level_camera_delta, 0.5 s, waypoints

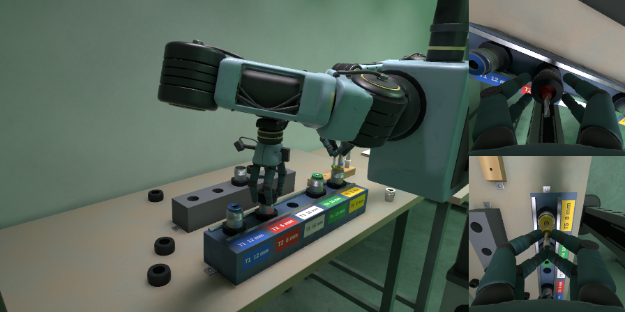R 310 295 979, 0 100 0, 66 0 -75, 8, tips 19 -12 130, 19 12 130, -19 6 128, -19 -5 128. L 88 347 782, 1 100 0, 46 0 89, 47, tips 19 32 131, 19 -32 131, -19 -32 131, -19 32 131. Base. Camera 490, 1 31 95, 100 -2 0

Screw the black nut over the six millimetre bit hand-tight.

R500500500500500500492t500513494i500476486m500485492r500515492 L500500501499355501501t500500500i500500500m500500500r500500500 B500500500
